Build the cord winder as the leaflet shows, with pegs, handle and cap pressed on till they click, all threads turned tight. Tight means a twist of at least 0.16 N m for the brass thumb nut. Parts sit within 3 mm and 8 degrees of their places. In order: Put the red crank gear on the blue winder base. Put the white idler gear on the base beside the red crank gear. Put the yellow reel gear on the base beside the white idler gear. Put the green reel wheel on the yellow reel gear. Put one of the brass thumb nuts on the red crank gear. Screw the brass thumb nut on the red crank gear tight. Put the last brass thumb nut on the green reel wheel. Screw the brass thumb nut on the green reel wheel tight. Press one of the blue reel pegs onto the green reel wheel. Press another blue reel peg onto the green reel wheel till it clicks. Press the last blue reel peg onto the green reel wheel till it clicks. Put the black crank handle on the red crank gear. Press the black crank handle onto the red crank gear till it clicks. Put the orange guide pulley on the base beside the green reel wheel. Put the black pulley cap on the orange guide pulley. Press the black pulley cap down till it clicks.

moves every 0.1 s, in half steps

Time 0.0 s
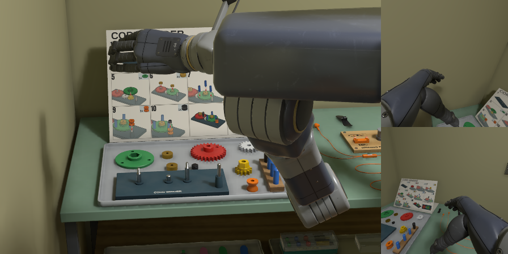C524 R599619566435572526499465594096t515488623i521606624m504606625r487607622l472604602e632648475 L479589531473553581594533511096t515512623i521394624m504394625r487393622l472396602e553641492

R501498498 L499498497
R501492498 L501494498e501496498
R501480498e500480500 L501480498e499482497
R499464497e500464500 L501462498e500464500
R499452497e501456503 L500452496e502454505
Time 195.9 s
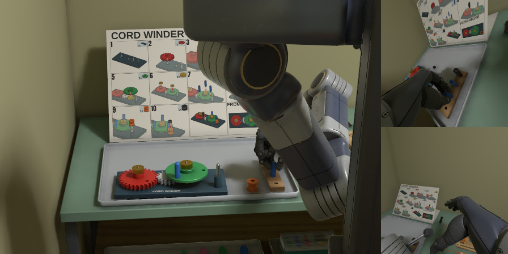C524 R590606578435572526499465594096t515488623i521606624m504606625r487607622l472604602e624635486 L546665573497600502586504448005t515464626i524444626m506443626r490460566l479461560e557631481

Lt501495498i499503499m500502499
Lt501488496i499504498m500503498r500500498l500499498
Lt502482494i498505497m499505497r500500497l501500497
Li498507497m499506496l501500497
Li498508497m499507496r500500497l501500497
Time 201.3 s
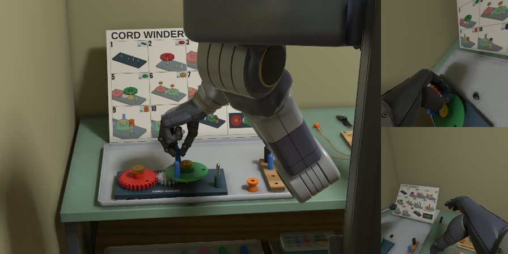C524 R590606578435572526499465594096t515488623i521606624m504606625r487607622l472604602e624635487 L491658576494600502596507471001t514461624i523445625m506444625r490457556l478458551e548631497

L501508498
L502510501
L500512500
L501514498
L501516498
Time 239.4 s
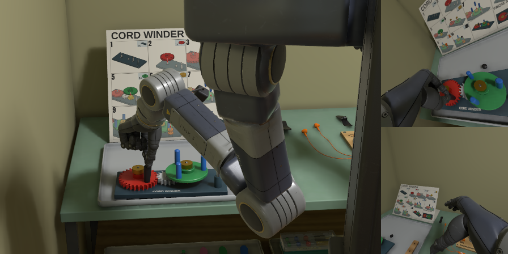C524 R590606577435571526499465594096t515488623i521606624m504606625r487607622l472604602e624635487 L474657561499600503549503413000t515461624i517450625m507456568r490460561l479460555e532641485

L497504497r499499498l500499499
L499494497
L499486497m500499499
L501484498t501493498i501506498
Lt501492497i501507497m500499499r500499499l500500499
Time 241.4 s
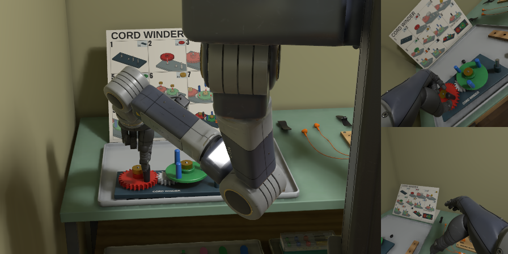C524 R590606578435572526499465594096t515488623i521606624m504606625r487607622l472604602e624635487 L474658561500600500495500400017t515475624i515431625m507456574r490460566l478461559e526638496

L501512498t500500501i500500501m499500500r500500501l501500500
L501504498t500497500i500503500m499500499r500500499
Lt500500501i500500501m500500501r500500501l500500501
Lt500497499i500504499m500500501
Lt500498500i500503500
Lt500496500i500505500
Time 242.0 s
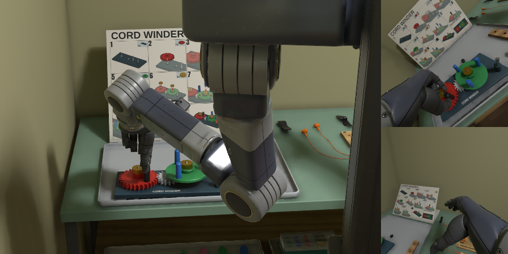C524 R590606578435572526499465594096t515488623i521606624m504606625r487607622l472604602e624635487 L474659561500600500495500400010t515471624i515435625m506457574r490460566l479461560e526639495

hold
Lt500497500i500505500
Lt500497500i501505500
Lt500497500i501506500
Lt500499500i500504499
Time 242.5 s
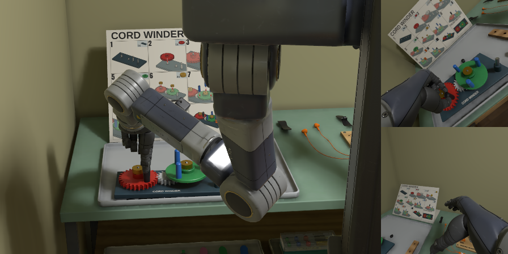C524 R590606578435572526499465594096t515488623i521606624m504606625r487607622l472604602e624635487 L474659561500600500495500400005t515469625i516440626m506457574r490460566l479461560e526639495

Lt501494498i501507497m500500498r500500498l500500498
Lt501489497i502510496m500500497r500500497l501500497
Lt501488496i502510496m500500497r500500497
Lt501488497i502511497m500500497r500500497l501499497
L501498498500498500500m500500497r500500497
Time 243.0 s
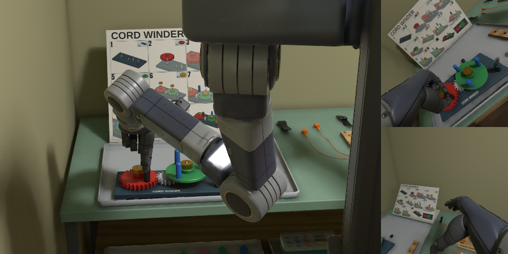C524 R590606578435572526499465594096t515488623i521606624m504606625r487607622l472604602e624635487 L474659561500600500495500400004t515468624i517441626m506456571r490460562l479461556e526639495

L503498499500492500500i501511496m500500497r500500497l500500498
L503498499500488500500m500500497r500500497l500500498
L504498502500486500500
L504498502502482501500m500500497r500499497l500499498e514502493
L506498502502476501500
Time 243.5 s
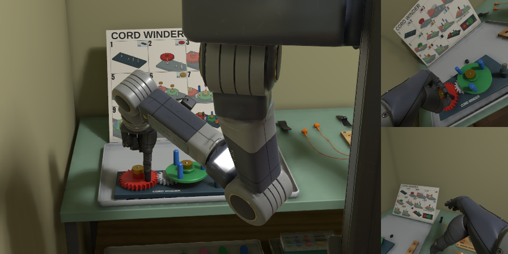C524 R590606578435572526499465594096t515488623i521606624m504606625r487607622l472604602e624635487 L475659562500600500509500400004t515468624i516441625m506456566r490460558l479460553e528639493

L505498504500472500500m500500497l500499498
L505498504500472500500
L505498504500470500500m500499498r500499499l500499499
L504498506500468500500
L504498506500466500500
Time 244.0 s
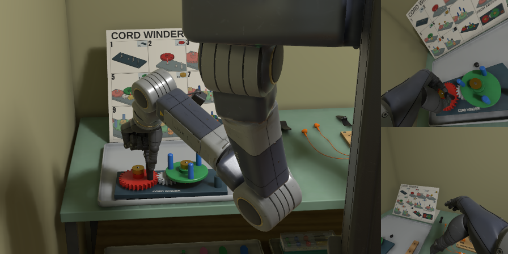C524 R590606578435572526499465594096t515488623i521606624m504606625r487607622l472604602e624635487 L476659564500600500537500407004t515468624i516441625m506455564r490458557l478459551e531640489

L502498505502466501500m500500499r499499499
L502498505502466501500
L502498505500468500500
L502498505500470500500
L502500505500474500500
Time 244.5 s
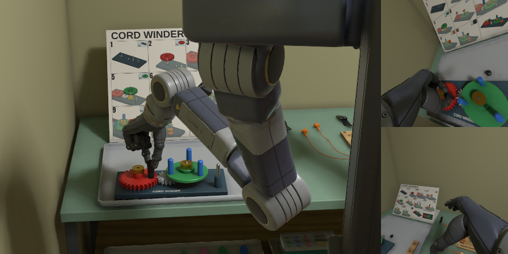C524 R590606578435572526499465594096t515488623i521606624m504606625r487607622l472604602e624635487 L476659566500600501563500422004t515468624i516441625m506455563r490458556l478458551e535639489

L500498504500476500500e518488514
L501498503500478500500
L501498503500484500500t503489497r500499500
L500498500499488502500
L500498500500492500500
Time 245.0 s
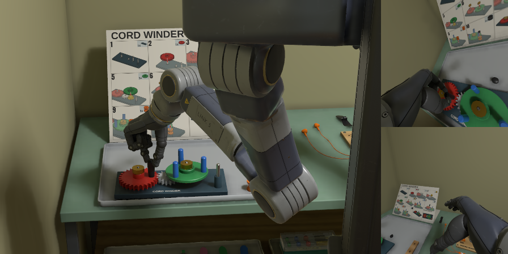C524 R590606578435572526499465594096t515488623i521606624m504606625r487607622l472604602e624635487 L476659567500600500575500433004t515468624i516441625m506455563r490457556l478458551e538637491

L500498500500496500500
hold
L502498496500502500500
L502498496500506500500
L502498496500508500500
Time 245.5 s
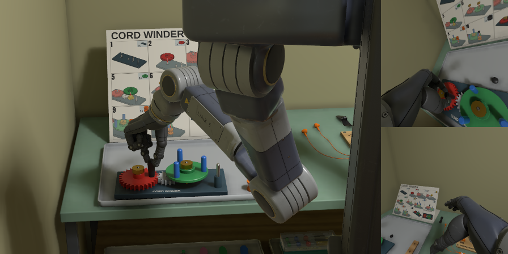C524 R590606578435572526499465594096t515488623i521606624m504606625r487607622l472604602e624635487 L476659567500600500573500432004t516468624i516441625m506455563r490457556l478458551e538637491

L500498496500510500500
L500500494500508500500
hold
L501498498t501494498i501505498
L501498498t500501500i500501500
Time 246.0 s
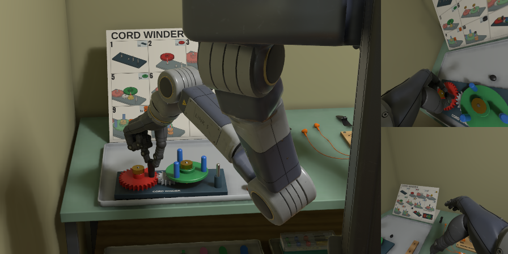C524 R590606578435572526499465594096t515488623i521606624m504606625r487607622l472604602e624635487 L476659567500600500570500429005t516468624i516440625m506455563r490457556l478458551e537638490

Lt500502500i500499500
Lt500503500i500498500
Lt500503500i499496500
Lt500504500i499496500
Lt500502500
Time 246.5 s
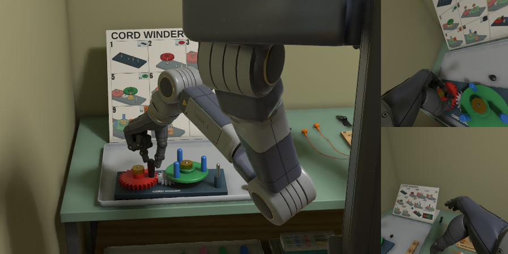C524 R590606578435572526499465594096t515488623i521606624m504606625r487607622l472604602e624635487 L476659567500600500570500429012t516473624i515436625m506455563r490457556l478458551e537638490

Li500498500m500500502r500501502l500501502
Lm500501507r500500504l500501503
Li500499500m500500506r500501504l501503504
Lm500500503r500503504l501501505
Lm500502504r500502504
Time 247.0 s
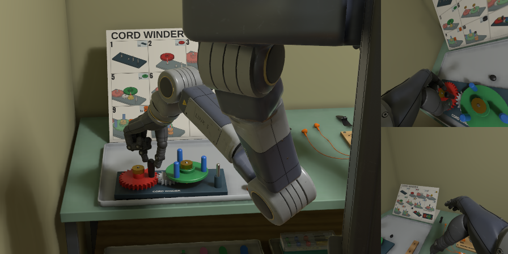C524 R590606578435572526499465594096t515488623i521606624m504606625r487607622l472604602e624635487 L476659567500600500570500429013t516473624i515434626m506456569r490460562l479461557e537638490

Lm500502504r500501505l500499503
Lt499500500m500500505l500500502
Lm500500502
Lm500499502
hold
Lt500495500i500506500
hold
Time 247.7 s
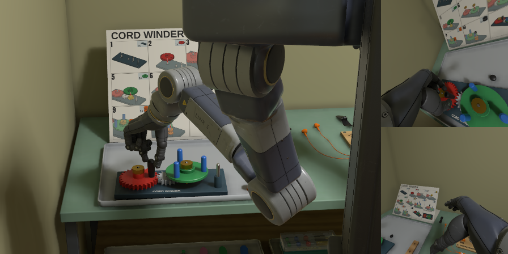C524 R590606578435572526499465594096t515488623i521606624m504606625r487607622l472604602e624635487 L476659567500600500570500429011t515472624i515435626m507457574r490460566l478461559e538638490

Lt500495500i500506500
Lt500496500i501506500
Lt501500500i500502500
Lt501496499i501506498m500500499
Lt501491497i502509496m500500497r500500497l501500498
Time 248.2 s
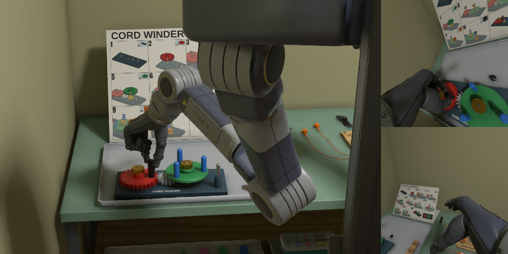C524 R590606578435572526499465594096t515488623i521606624m504606625r487607622l472604602e624635487 L476659567500600500571500429005t515469625i515440626m507457574r490460566l478461559e538638490

Lt501488496i502512495
L501498498500498500500i502511496m500500497r500500497l501499497
L500498500500494500500m500500497r500500497
L502498501502490501500m500500497l501500498
L502498501502488501500m500500497r500500497l500500498
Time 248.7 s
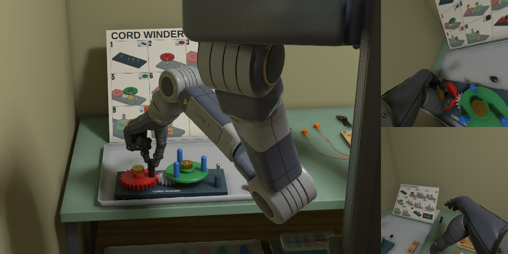C524 R590606578435572526499465594096t515488623i521606624m504606625r487607622l472604602e624635487 L476659567500600501573500432004t515467624i516441625m507456569r490460561l479460556e538637491

L502498501500488500500
L501498503500488500500m500500497r500499497l500500498
L502498501500490500500
Lm500500497r500499498l500499498
L501498498500502500500
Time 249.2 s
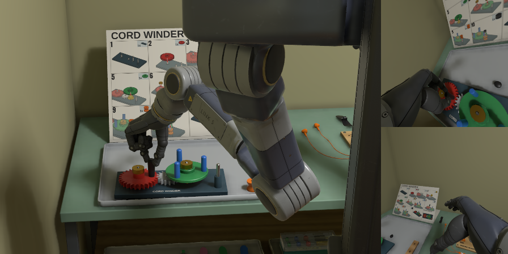C524 R590606578435572526499465594096t515488623i521606624m504606625r487607622l472604602e624635487 L476659568500600500579500439004t515467624i516441625m507456565r490459558l479460553e539636492

L500498496500510500500
L500498494500514500500m500499498r500499499l500499499
L500498494500516500500
L502498496500514500500
L502498496500512500500t502489497r499499499
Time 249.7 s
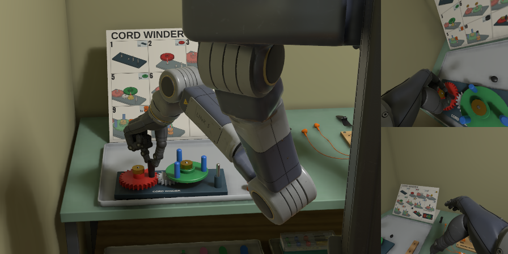C524 R590606578435572526499465594096t515488623i521606624m504606625r487607622l472604602e624635487 L476659567500600500572500430004t515467624i516441625m507455563r490458556l478458551e538638491

L500498496500510500500
hold
L502498496t500495499i500506499
Lt499500500i500499500r501500500
Lt500502500i500499500
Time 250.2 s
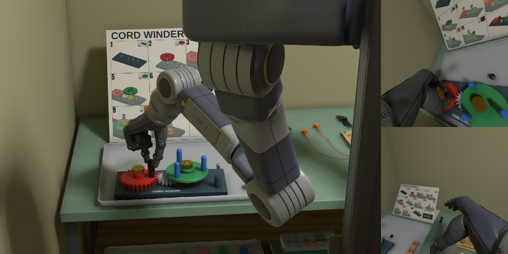C524 R590606578435572526499465594096t515488623i521606624m504606625r487607622l472604602e624635487 L476659566500600500569500427005t515468624i516440626m507455563r490458556l478458551e537638490

Lt500503500i500498500
Lt500504500i500497500
Lt500503500
Lt500501500i500497500m500500501r500501501l500501501
Lm500501506r499501504l501502503
